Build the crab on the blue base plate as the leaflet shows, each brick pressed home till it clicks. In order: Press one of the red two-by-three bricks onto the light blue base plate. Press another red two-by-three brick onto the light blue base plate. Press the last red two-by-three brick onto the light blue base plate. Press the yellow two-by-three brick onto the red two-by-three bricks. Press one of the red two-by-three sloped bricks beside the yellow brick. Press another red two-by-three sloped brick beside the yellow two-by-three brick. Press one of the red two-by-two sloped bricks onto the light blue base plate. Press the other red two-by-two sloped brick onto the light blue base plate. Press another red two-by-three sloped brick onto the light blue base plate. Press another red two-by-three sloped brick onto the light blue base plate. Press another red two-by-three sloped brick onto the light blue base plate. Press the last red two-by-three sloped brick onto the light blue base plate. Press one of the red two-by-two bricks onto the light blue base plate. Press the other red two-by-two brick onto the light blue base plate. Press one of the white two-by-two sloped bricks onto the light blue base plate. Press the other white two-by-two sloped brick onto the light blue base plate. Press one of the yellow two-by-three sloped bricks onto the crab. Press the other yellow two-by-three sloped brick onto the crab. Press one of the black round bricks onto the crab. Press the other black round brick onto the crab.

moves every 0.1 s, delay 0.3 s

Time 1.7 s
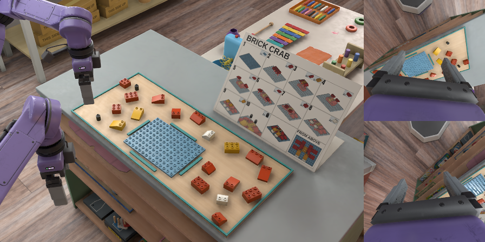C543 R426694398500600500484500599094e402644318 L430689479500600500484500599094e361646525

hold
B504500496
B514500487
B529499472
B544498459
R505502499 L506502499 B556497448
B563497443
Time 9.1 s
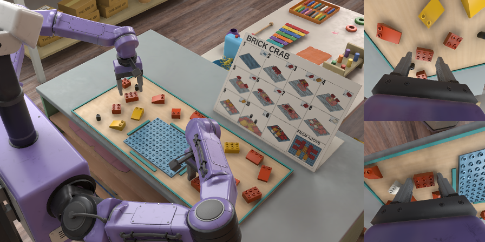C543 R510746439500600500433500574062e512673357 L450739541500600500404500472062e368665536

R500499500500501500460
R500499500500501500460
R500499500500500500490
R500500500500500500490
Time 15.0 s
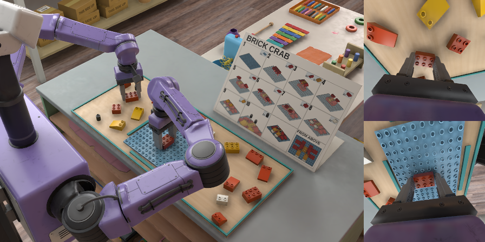C543 R483744482500600500431500427054e511680403 L450746541500600500404500472046e369668537

R535485473500505500500e511495465 L512474478500494500500
R547492462500507500500e514501453 L519469464500490501500
R558498454500509500500e515508445 L528475449500486501500
R563501449499509500508e512509441 L533485438500482501500
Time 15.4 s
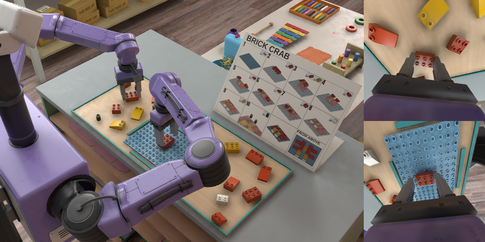C543 R486739480500600500431501428054e512677400 L451745540500600500404500472046e369668537

R565502447499510500500e509511439 L536496432500481500500
R566503447499510500500e505512442 L537501429500480499500
R566503447499510500500 L537503429500480499500
R566504447499510500500 L537504429499480499500
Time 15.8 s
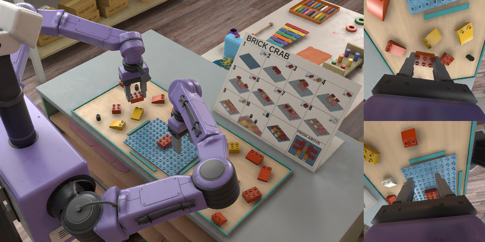C543 R502737467500600501425501434054e516678384 L458737527499600500409500459046e376663534

R566503447500510500500 L534504435499481499500
R565503448500510500500e494512458 L530504443499483499500
R560502452500509500500e494511466 L522503458500488499500
R552502458499508499500e495510475 L515502472500492500500
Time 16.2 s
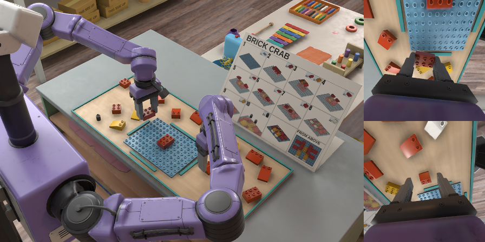C543 R522738451500600500418500442062e517682367 L469737505499600501420500440046e391661528

R538501469499506499500 L508501486
R525501480
R513500489
hold
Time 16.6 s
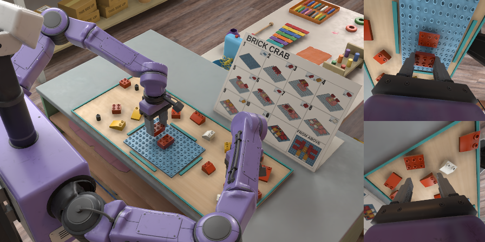C543 R541739435499600501413500451062e515685355 L477738489500600500430500429046e403661522

hold
hold
hold
hold
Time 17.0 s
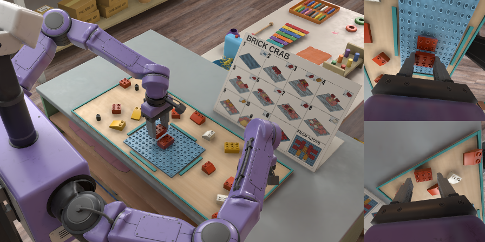C543 R548739429500600500411500454062e514686352 L478738488500600500431500428046e404661521

R500505501500501500500 L500506499
R501510501 L500511499
R501516501 L501514498
R501517500 L502513499500500499500
R500516500 L502510499
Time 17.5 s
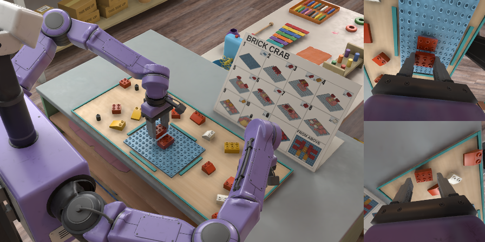C543 R548740429500600500411500454062e514686352 L478739488500600500431500428046e404661521

R500512500 L500508500
R500508500 L500509500
R500504500500500500460 L500511500
R500502500500500500460 L500513500
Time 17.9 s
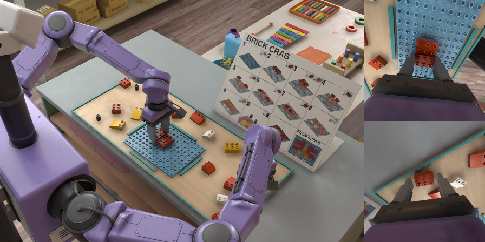C543 R548745429500600500411500454062e514687353 L478743487500600500431500428046e405663522

R500501500500500500460 L500515500
R501501500500500500490 L500508500
R501501500500500500490 L500502500
R501501501500500500490 L500501500499500500500
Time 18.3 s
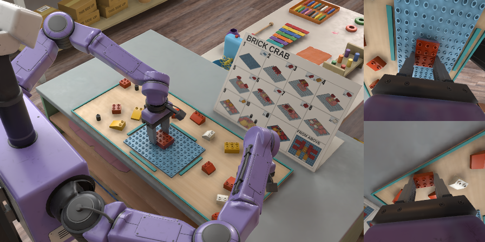C543 R548746429500600500411500454046e514687353 L478744487501600500431501427046e406664522

hold
hold
hold
hold
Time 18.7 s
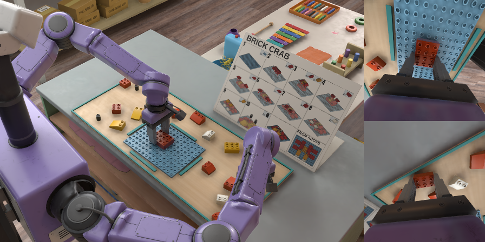C543 R548746429500600500411500454046e514688353 L478744487500600501431501427046e406664522

hold
L500500500499500500510
L500500500499500500508
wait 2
R500497500 L500499500
R499489501 L500498500
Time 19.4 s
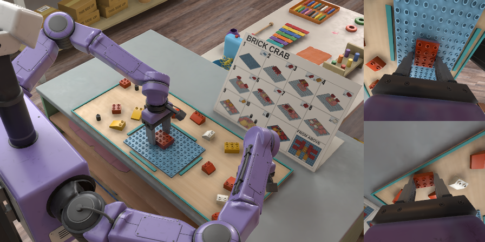C543 R548746429500600500411500454046e514688353 L478745487500600500431500427056e406664522

R494479505500499500500 L500493500
R485470512500498500500 L500486501500499500500
R471471523500495500500e502489512 L502480506500494500500
R455480535500493501500e504490520 L505477514500486500500
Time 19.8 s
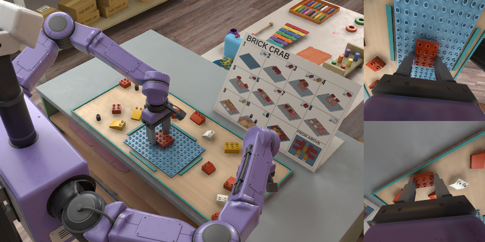C543 R548745429500600500411500454046e514687352 L478744487500600500431500427054e406664522

R442490545500490501500e506492530 L509480526500474500500
R435498551500489501500 L513487539500461500500
R430501554500488500500 L516495551500449500508
R429503555500488500500e503489550 L519499558500442500500
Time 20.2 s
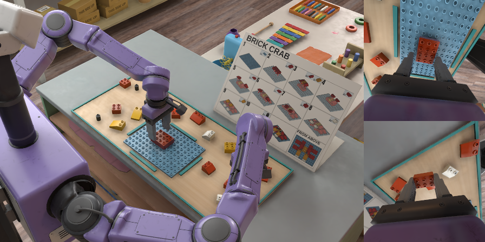C543 R541737435500600500413501451046e515684355 L478739488500600500435500424054e404662522

R428503556500488500500e501491555 L519501562500438500500
R428504556501488501500e497492560 L520500563500437500500
R431503553501489501500e494493560 L519500560501439500500
R438504547501490501500e491494555 L518500554501445500500
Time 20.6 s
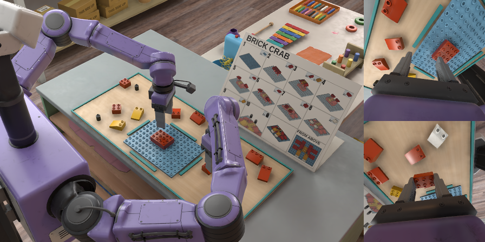C543 R520737452500600500419500441046e516680368 L483736502500600500477500403062e404663523

R450502538501492500500e490496547 L514500544501455500500
R465502527501494500500e492498532 L510500530501469500500
R479501516e494499521 L506500518501481500500
R490500508e497501510 L503500508
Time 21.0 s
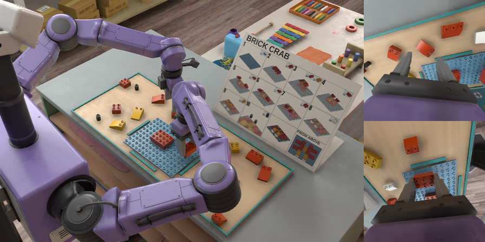C543 R499738469500600500427500431046e515678387 L490736521500600500542500409062e407666523

hold
hold
R500500500
hold
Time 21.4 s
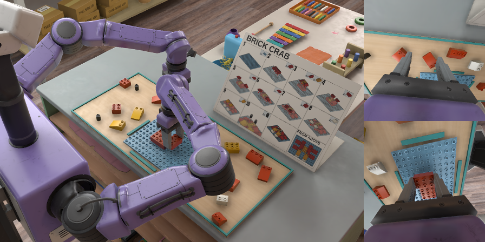C543 R490738476500600500431500428046e513677395 L492736529500600500566500425062e410669521

R500501500
R500506500
R499511500
R499514500
R498513501
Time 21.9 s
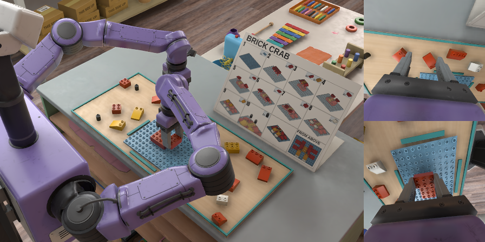C543 R490738476500600500431500428046e513677396 L492736529500600500567500425062e410669521

R499510501
R499508501
R500508500
R500511500
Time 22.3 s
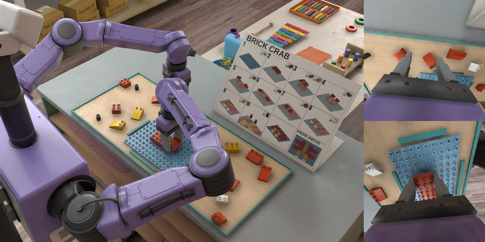C543 R489742476500600500431500428046e513679396 L492736529500600500567500425062e410669521

R500514500
R500515500
R500507500
R500502500
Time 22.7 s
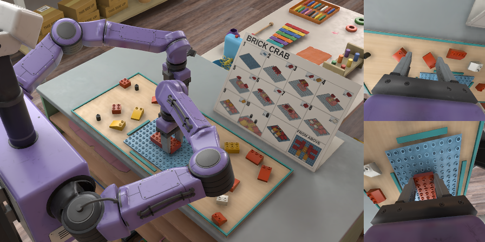C543 R489744476500600500431500427046e514680397 L492736529500600501567500425062e410669521

R500500500
hold
hold
L500499500
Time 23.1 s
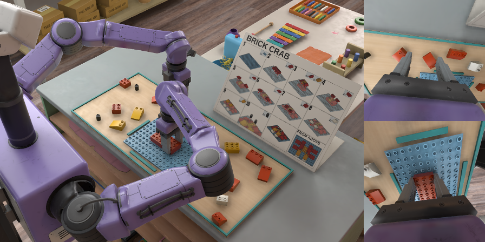C543 R489744476500600500431500427046e513680397 L492736529500600501567500425062e410669521

hold
hold
R500500500500500500510
R500500500500500500508
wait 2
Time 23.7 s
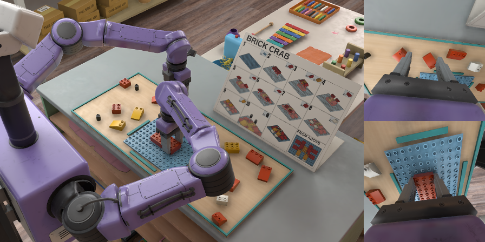C543 R489744476500600500431500427046e513679397 L492736529500600500567500425062e410669521

R500499500
R500498500e501503500
R501493500
R502486500
R508481500500504501500
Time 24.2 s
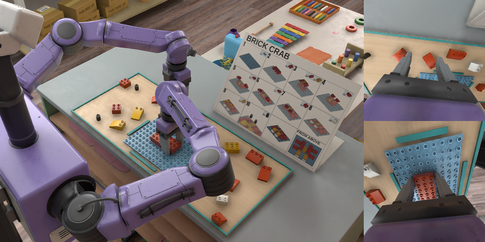C543 R489744476500600500431500427054e513679397 L492736529500600500567500425062e410669521

R520480500500510500500
R538484501500520500500
R558491501500530500500e502497490
R575497501500538500508e503502491
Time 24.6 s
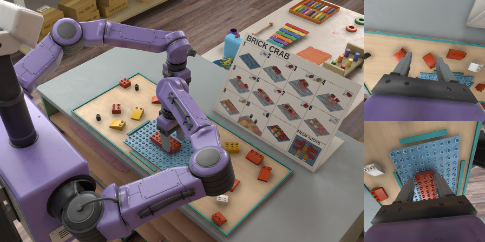C543 R491740476500600500430500429054e513679396 L492736529500600500567500425062e410669521

R586502501500544500500e503506495
R586504500500544500500
R580505501500541500500
R565504500500533499500
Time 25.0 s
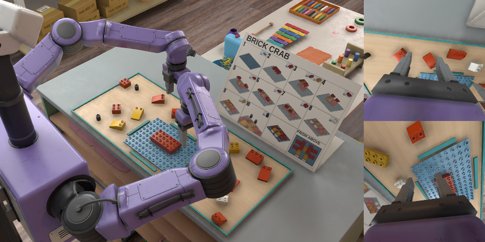C543 R508737477500600500411500454062e514677393 L492736529500600500567500425062e410669521

R546503500500524499500
R527502500500515499500
R513501500
hold
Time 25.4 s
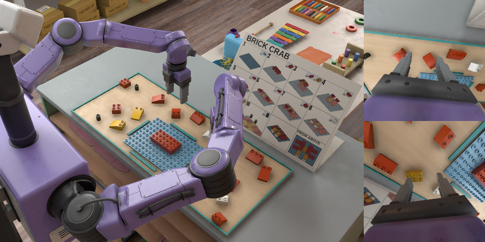C543 R532739476499600500400499495062e514678394 L492736529500600501567500425062e410669521

hold
hold
R501505501
R501511501500499500500
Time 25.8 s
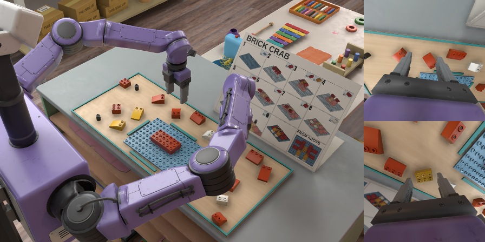C543 R537739476500600500400500504062e513678396 L492736529500600500567500425062e410669521

R501516501
R500518500e502510500
R500515500e502510499
R500512500
R500508500
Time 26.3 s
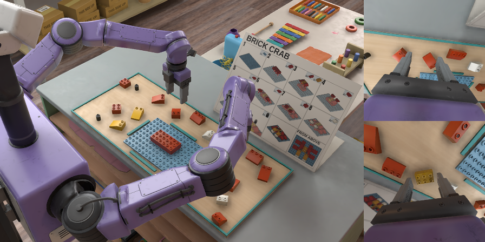C543 R538742477500600500400500504062e514679397 L492736529500600500567500425062e410669521

hold
hold
hold
R500500500500500500460
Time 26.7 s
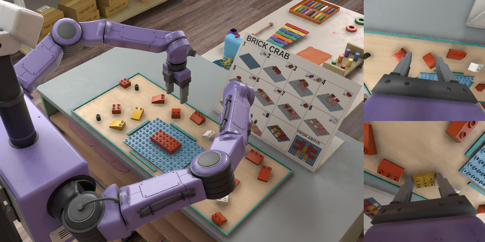C543 R538746477500600500400500504062e514682397 L492736529500600500567500425062e410669521

R500500500500500500460
R500500500500500500460
R500500500500500500490
R500500500500500500490
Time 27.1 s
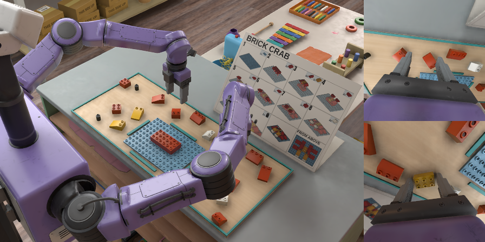C543 R538746477500600500400500504047e514682397 L492736529500600500567500425062e410669521

R500500500500500500490
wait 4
R499492500500499500500
R496484500500498500500
R487473501500494500500
R475469502500489500500
R458475503500481500500
R442485505500474500500e499491495
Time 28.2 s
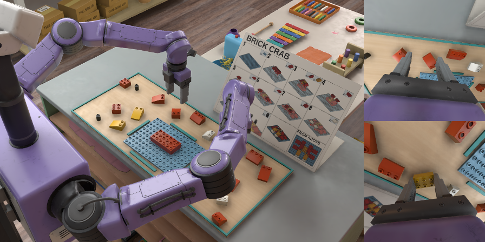C543 R537744477500600500400500502046e514682396 L493736529500600500567500425062e410669521

R430494506500469500500e499496499
R423499506500466500500e499500504
R420500506500464501500
R420500506500464501500
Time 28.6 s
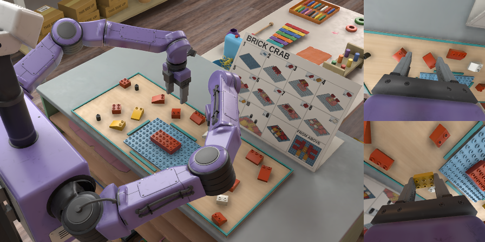C543 R524736478500600500402500482046e513677395 L492736529500600500567500425062e410669521

R426500506500467501500
R436500505500471500500
R452500504500479500500e494501516
R468500502500486500500
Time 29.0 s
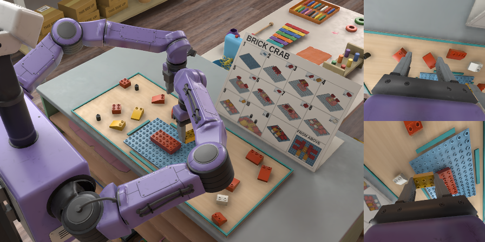C543 R500736480500600500415500447046e513676397 L492736529500600500567500425062e410669521

R483500501500492501500
hold
hold
R500500500500500500500
